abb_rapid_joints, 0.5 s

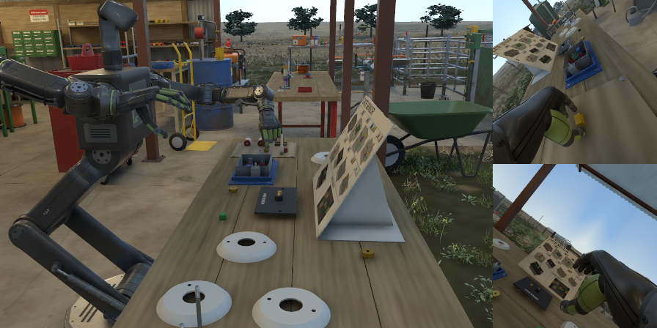R joints 56 140 -67 135 -136 -20 -120, 330 -400 245, 67 19 -71, 69 19 70, 70, tips 15 5 125, 21 89 126, 4 89 125, -12 90 122, -27 91 108. L joints 65 53 -64 88 107 -66 -51, 505 210 19, 2 -9 -100, -24 97 -9, 21, tips 15 -21 124, 15 -72 125, 6 -43 74, -10 -40 66, -21 -39 59. Torso joints 307. Base. Camera 636 -1460 460, -12 95 -29, 99 12 -3
T_ROB_R: MoveAbsJ [55.8,140.4,-67.2,134.9,-136.1,-20.4,-119.5], vmax, fine, tool0;
T_ROB_R: g_MoveTo 69.5;
T_ROB_R: Set_thumb [15.1,4.6,124.6];
T_ROB_R: Set_index [21.0,89.1,125.7];
T_ROB_R: Set_middle [4.0,89.1,125.4];
T_ROB_R: Set_ring [-12.4,90.1,121.7];
T_ROB_R: Set_little [-27.4,91.3,108.1];
T_ROB_L: MoveAbsJ [65.4,53.4,-64.1,87.5,107.3,-66.1,-51.4], vmax, fine, tool0;
T_ROB_L: g_MoveTo 21.1;
T_ROB_L: Set_thumb [14.6,-21.5,124.5];
T_ROB_L: Set_index [15.0,-72.0,125.4];
T_ROB_L: Set_middle [6.4,-43.3,73.9];
T_ROB_L: Set_ring [-10.3,-39.9,66.0];
T_ROB_L: Set_little [-21.3,-39.1,59.4];
Set_torso [306.7];
Set_base [0.0,0.0,0.0];

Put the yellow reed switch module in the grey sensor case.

T_ROB_R: g_MoveTo 69.2;
T_ROB_R: Set_thumb [15.2,4.8,124.1];
T_ROB_R: Set_index [21.0,89.4,125.6];
T_ROB_R: Set_middle [4.0,88.9,125.4];
T_ROB_R: Set_ring [-12.5,89.9,121.7];
T_ROB_R: Set_little [-27.5,91.8,108.2];
T_ROB_L: g_MoveTo 9.0;
T_ROB_L: Set_thumb [14.8,-29.9,124.5];
T_ROB_L: Set_index [15.1,-63.2,125.5];
T_ROB_L: Set_middle [6.4,-44.0,73.2];
T_ROB_L: Set_ring [-10.4,-40.2,65.4];
T_ROB_L: Set_little [-21.0,-39.0,59.5];
Set_base [-0.1,-0.2,0.0];
